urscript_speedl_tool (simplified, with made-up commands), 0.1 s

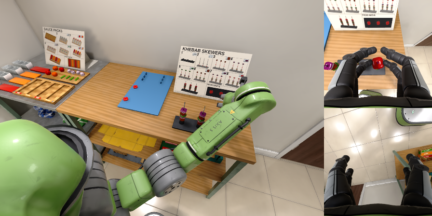R 544 729 6, 0 100 0, -88 0 48, 126, tips 18 -74 147, 18 74 147, -18 74 147, -18 -74 147. L 295 424 435, 23 71 67, 95 0 -32, 7, tips 18 13 145, 18 -11 144, -18 -21 147, -18 21 146. Base. Head 29 46. Camera 1488, 0 72 70, 100 0 0

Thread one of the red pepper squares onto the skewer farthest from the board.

right: speedl(in_tool([0.000, 0.000, 0.000, 0.00, 0.00, 0.00]), a=5)
right: rq_move(0)
right: set_thumb([0.000, 0.000, 0.000])
right: set_index([0.000, 0.000, 0.000])
right: set_middle([0.000, 0.000, 0.000])
right: set_ring([0.000, 0.000, 0.000])
left: speedl(in_tool([-0.019, 0.002, 0.022, 0.00, 0.00, 0.00]), a=5)
left: rq_move(241)
left: set_thumb([0.000, 0.000, 0.000])
left: set_index([0.000, 0.000, 0.000])
left: set_middle([0.000, 0.000, 0.000])
left: set_ring([0.000, 0.000, 0.000])
set_base([0.000, 0.000, 0.00])
set_head([0.00, 0.00])
